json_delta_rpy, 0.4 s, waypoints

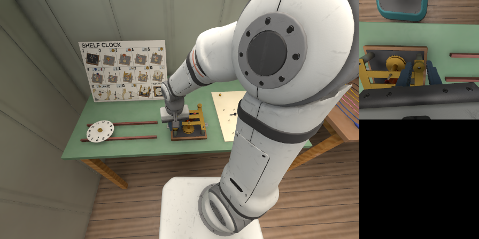R 367 172 82, 1 0 -100, -17 99 0, 30. Camera -2 151 625, 60 0 -80, 0 -100 0

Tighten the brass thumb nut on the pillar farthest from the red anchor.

{"arm": {"position": {"x": -0.5, "y": -0.1, "z": 0.4}, "rotation": {"roll": -0.2, "pitch": 0.0, "yaw": 6.3}}}
